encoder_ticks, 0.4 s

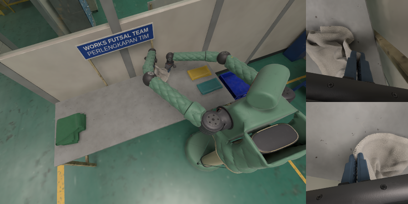R joints 78 4 -89 64 83 -81 29, 881 193 939, -4 7 -100, -51 86 8, 4. L joints 91 30 -114 56 104 -70 -99, 1019 330 945, 0 0 -100, 85 -53 0, 4. Torso joints 782. Base. Camera -75 601 2160, 46 -7 -88, -33 -94 -9
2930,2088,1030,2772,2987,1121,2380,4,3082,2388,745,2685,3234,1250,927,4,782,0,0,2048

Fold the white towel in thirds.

2926,2086,1028,2766,2984,1126,2377,0,3075,2385,744,2678,3236,1254,923,0,812,0,0,2048
